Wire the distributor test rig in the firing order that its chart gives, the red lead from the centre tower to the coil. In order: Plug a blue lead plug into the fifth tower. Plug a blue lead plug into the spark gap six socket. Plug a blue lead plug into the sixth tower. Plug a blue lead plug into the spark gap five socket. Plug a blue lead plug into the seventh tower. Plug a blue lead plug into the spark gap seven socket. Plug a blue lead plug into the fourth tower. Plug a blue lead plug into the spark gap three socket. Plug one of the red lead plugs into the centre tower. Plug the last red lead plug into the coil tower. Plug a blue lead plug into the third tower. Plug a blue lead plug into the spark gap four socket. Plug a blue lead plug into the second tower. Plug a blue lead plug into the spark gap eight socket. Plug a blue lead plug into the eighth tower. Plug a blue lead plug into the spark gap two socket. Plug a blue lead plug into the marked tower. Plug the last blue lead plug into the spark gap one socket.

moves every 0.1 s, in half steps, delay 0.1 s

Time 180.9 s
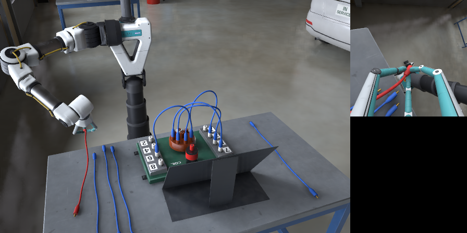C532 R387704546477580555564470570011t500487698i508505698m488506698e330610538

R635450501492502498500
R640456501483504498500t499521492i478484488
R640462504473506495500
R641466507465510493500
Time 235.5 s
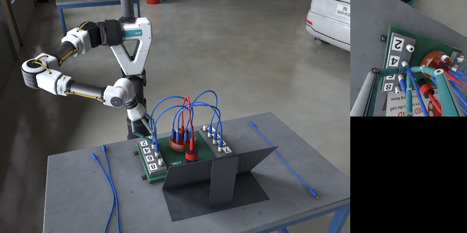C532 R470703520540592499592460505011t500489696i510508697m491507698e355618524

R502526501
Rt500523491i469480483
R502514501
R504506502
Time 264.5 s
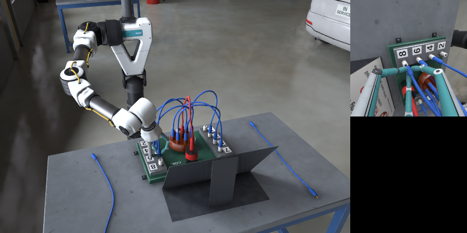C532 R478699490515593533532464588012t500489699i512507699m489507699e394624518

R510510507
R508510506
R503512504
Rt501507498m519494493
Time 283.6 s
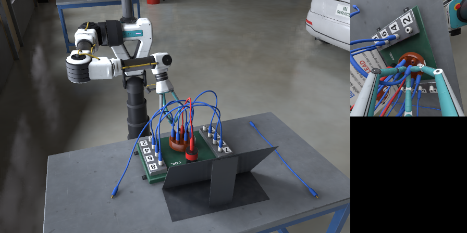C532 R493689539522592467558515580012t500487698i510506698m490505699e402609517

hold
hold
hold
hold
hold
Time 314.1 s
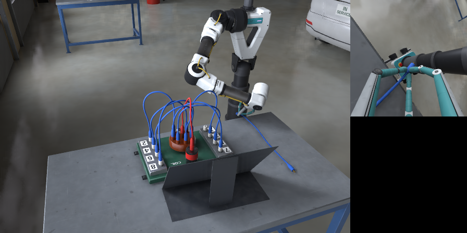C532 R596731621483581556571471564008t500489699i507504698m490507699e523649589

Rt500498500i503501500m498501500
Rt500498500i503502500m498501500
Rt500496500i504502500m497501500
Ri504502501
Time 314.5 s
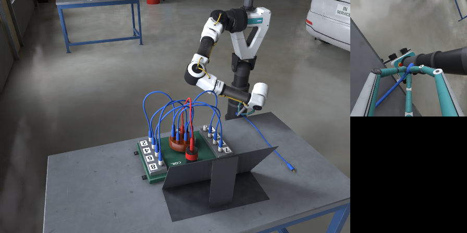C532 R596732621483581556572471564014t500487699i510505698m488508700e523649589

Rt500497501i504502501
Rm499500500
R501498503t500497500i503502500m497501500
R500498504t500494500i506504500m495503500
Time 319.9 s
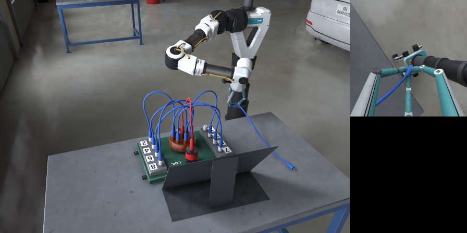C532 R578709612494595530568482571012t500489698i511508699m489507699e495628600

R380440445454500485500
R375450445454500485500
R372458446454500485500
R371466445452500484500e429406727
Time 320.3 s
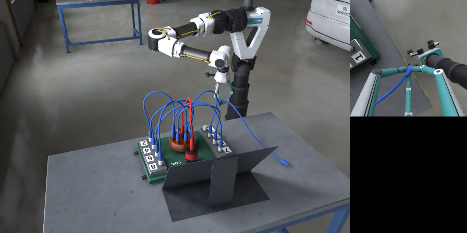C532 R559699600504600504567495574012t500489698i511507699m489507699e473612625

R370472447452500484500
R371474445455500483500
R369476444458500485500
R369476440465500488500
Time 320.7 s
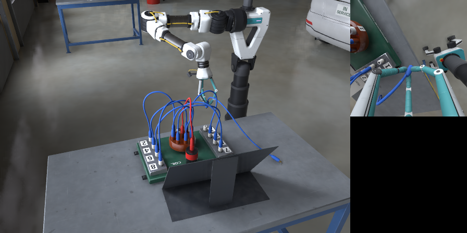C532 R538694589513597479567507574012t500489698i511507699m489507699e464598660

R369476435472500492500e510476600
R373474428e505496555
R379474420
R393474407
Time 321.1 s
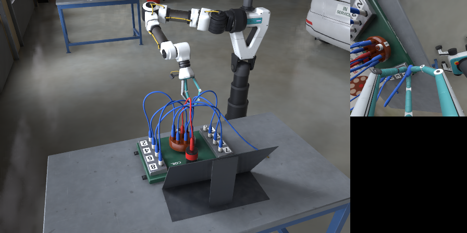C532 R517690578519591464567515572012t500489698i511507699m489507699e465593678

R410476396
R438480386
R461486382
R485500395
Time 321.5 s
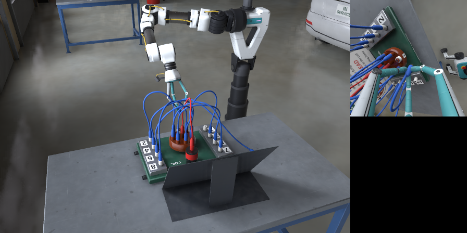C532 R500687561519591463567516572012t500489698i511507699m489507699e464595671

R499512416
R507520445
R507520470
R507512488
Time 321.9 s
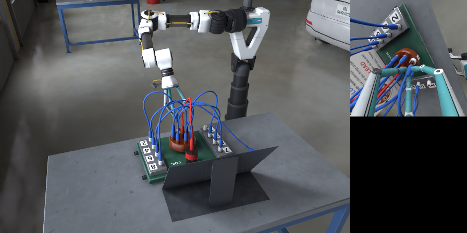C532 R498689545519591463567516572012t500489698i511507699m489507699e464600656

hold
hold
hold
hold
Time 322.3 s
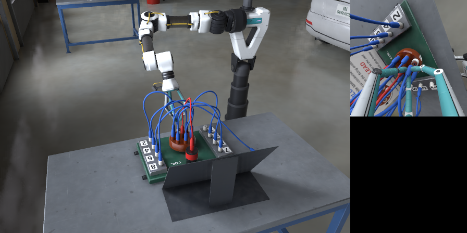C532 R499690544519591462567516572012t500489698i511507699m489507699e464600655

Rt499518494i473485487m528481485
hold
hold
hold
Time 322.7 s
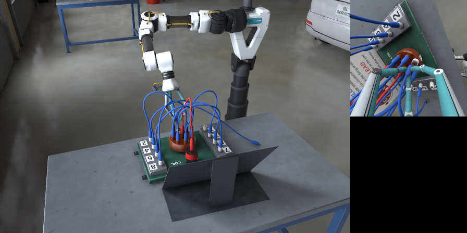C532 R499690544519591462567516572012t500489698i511507699m489506699e464600655

hold
R505506507499500497500t499519493
R508516511501500494500
R510522510
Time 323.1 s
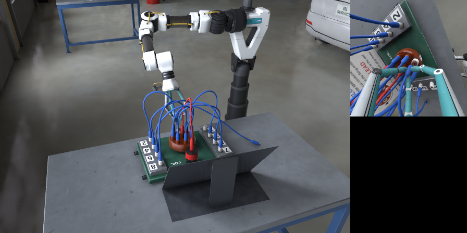C532 R499691544519591462567516572012t500489698i511507699m489506699e464600656

R511518506
R512512499
R511510497
R510510498
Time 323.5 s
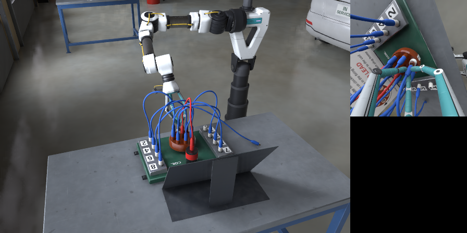C532 R500694545521590463568514572012t500489698i511507699m489506699e464601655

R506510501
Rt500521491i473484487m528484486
R504504502
R504502502
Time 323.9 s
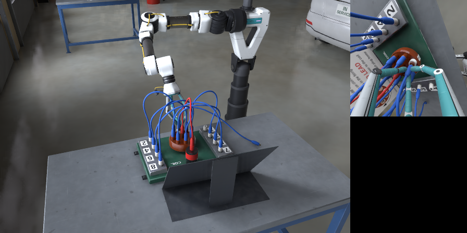C532 R501696544521590463568514572012t500489698i511507698m489507699e465601654

hold
hold
hold
hold
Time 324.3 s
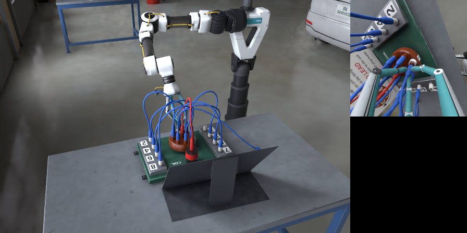C532 R501696544521590463568514572012t500490697i511507699m489507699e465601654

hold
R502500501502500496500
R500500500504500493500t500525490i467480483m534479482
R500506500t500526489i466480482m535479481
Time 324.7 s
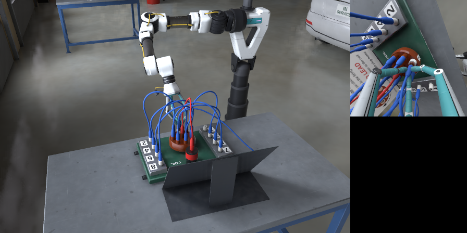C532 R501696544521590463568514572012t500490697i511507699m489507699e465601653

R502516501i465480481m535478480
R503522504
R503524504t500526489
R503526504
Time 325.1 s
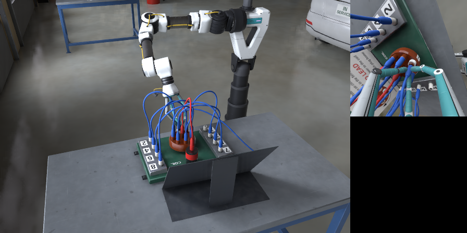C532 R500697544524590464568511572011t500490697i510507698m489507699e465601653

R504530502
R504530502
hold
R504514502
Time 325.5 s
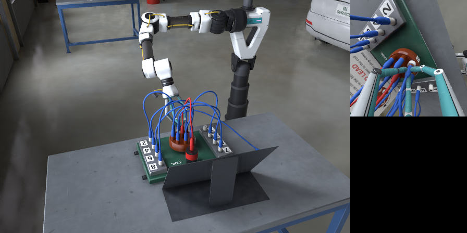C532 R500699544524590463568511572011t500490697i510507698m488506699e465602652

R504506500
R504500500
R504494500
R504494500
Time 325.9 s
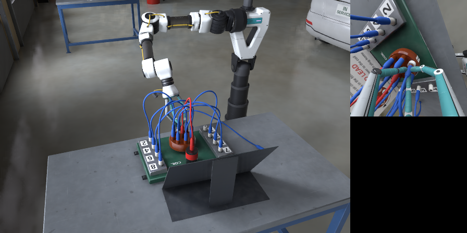C532 R500698544524590464568511572011t500490697i510507698m489506699e465602652

hold
hold
hold
hold
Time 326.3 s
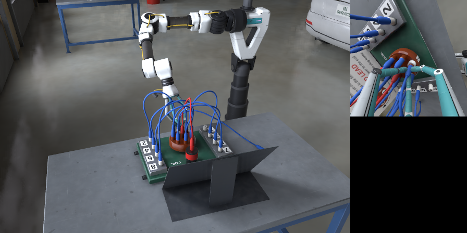C532 R500698544524590464568511572011t500490697i511507698m489507699e465602652

hold
hold
hold
hold
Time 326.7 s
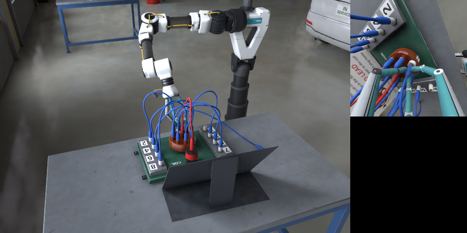C532 R500698544524590464568511572011t500490697i511507698m489507699e465602652

hold
hold
hold
hold
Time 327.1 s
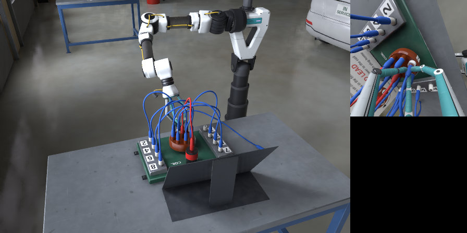C532 R500698544524590464568511572011t500490697i511507698m489507699e465602652

hold
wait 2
Rt500525489i467480482m534479481
Rt500515494i478486490m523486489
Rt500499500i496497498m505497498
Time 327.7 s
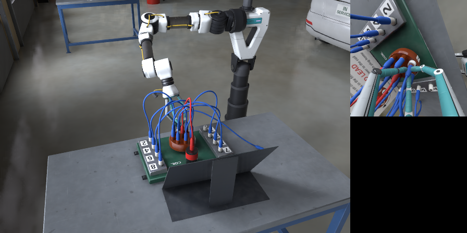C532 R501698544524590464568511572011t500490697i511507698m489507699e465602652

Rt500491502i506503501m494502500
Rt500491502i506503501m493503500
Rt500492502i506503501m493503501
Ri503501500m493503501
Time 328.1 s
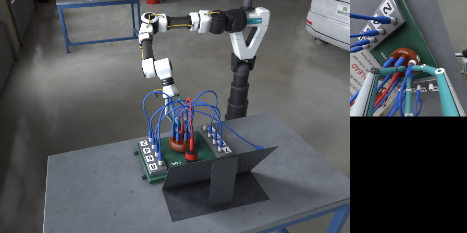C532 R501698544524590464568511572022t500483699i516509699m486509698e465602652

Ri501500500
Rt500495501i499500500
Rm495502501
R502496505t500495501
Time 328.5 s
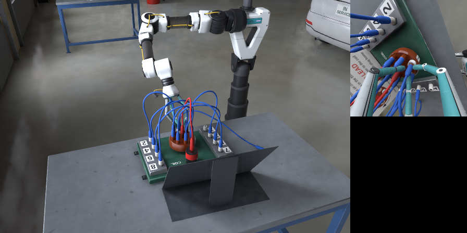C532 R501698544524590464568511572026t500482699i518510699m483510699e465602652

R498490512t500495501e497502514
R495480527t500495501m496501501e496500529
R492468545m497501501
R499462561t500495500i504502500m497502500
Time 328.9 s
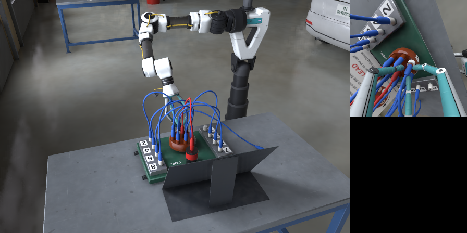C532 R500697546524590464568511572032t500477700i517510699m479511700e464601656

R525468568t500497499i505503500m499501499
R558480562t500499499i504502500
R594498554
R618510547
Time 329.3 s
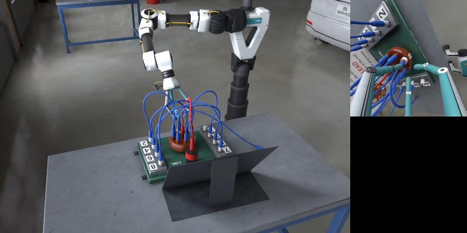C532 R504692556524590464568511572038t500474699i522513699m478512699e464598664

R633518543
R639518542
R640518543500496500500e501518455
R638518543499490502500e505526448
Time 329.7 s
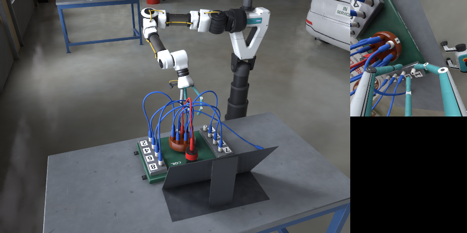C532 R522695562524590464568511572038t500474699i522513699m478512699e464598661

R636518543494476503500
R632522541490458506500
R629518534484440509500
R628518527480426512500
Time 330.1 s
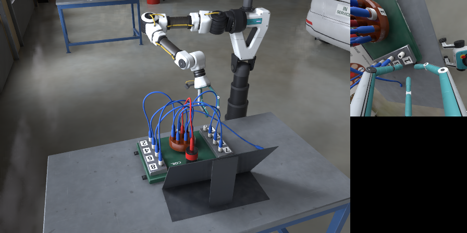C532 R544698569526590464560514579038t500474699i522513699m478512699e465602652

R628518516475420514500
R626518501471418512500
R620516482468418513500e534538407
R614514461467418512500e537538409
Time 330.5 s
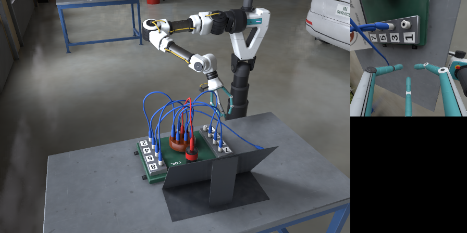C532 R568702572536587466515531594038t500474699i522513699m478512699e469610634

R603510437464420513500e544536408
R592510420462420512500e545532415
R579506406460422511500e545528424
R570504394458422512500
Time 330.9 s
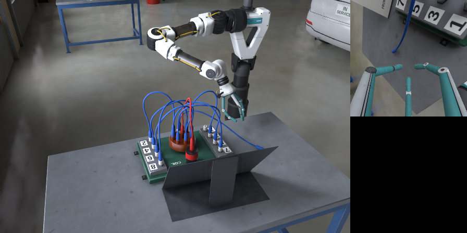C532 R584704563544584468475546585038t500474699i522513699m478512699e475615622

R561504390454424510500
R555502384452424509500
R551502387451428508500
R543502394452432509500
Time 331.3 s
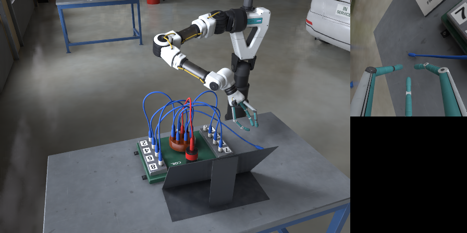C532 R595705545553579470441560554038t500474699i522512699m478512699e484620610

R526506417458444507500
R503510443468458506500
R478514477478476502500
R464514499
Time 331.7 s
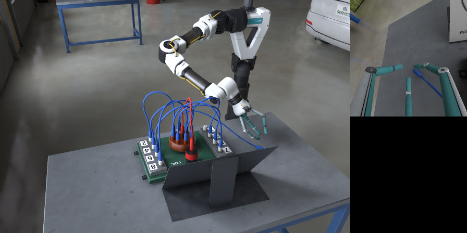C532 R600706530560575472426565516038t500474699i522512699m478512699e490625604

R462514512
R474508511
R486504509
hold
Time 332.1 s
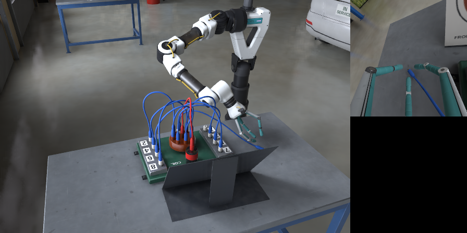C532 R595708530561573471425566509038t500474699i522512699m478512699e487627607

hold
hold
R509506505500498500500
R517518507
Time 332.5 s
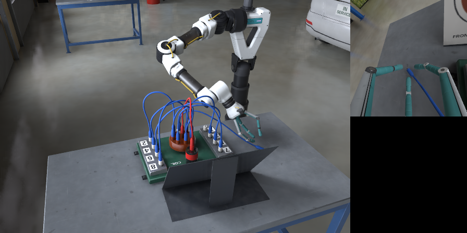C532 R594709530561573471425566509038t500474699i522512699m478512699e487627608

R532534508498496499500
R542550511499496497500
R545558513499496497500
R536562512499496497500t500502500i498499500m502499500
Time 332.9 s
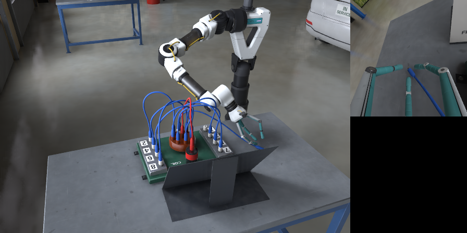C532 R599716531563573472426567507038t500474699i522512699m478512699e491631605

R521556511i497498500m503499500
R506550510t500506499i491495498m508495498
R497534505t500501500i499500500m501500500
R494524506t500505499i494497498m505497499
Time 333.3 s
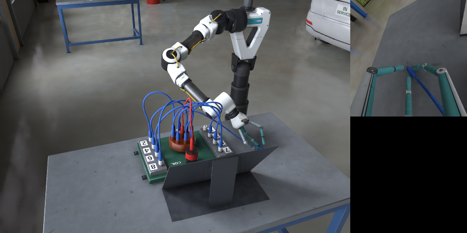C532 R602724532564572473426567506027t500479699i516509698m483509698e493636605

R498512504t500500501i501500501m499501501
R500508504t500501500i499499500m501499500
Rt500505499i493496498m507496498
Rt500501500i499500500m500500501
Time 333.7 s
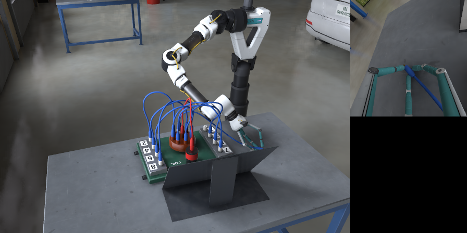C532 R601727533564572473426567506022t500481699i514508698m485508698e493638606

R504498502t500504499i495497499m505498499
Rt500505498i492496497m508496497
Rt500510497i487493495m513493495
Ri487494495m513494495
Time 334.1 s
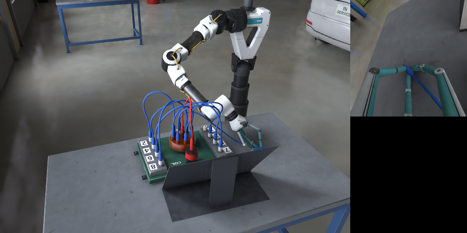C532 R601727533564572473426568506015t500487697i512505697m487506698e493638606

Ri487495495m514495495
hold
R501486503
R501472503
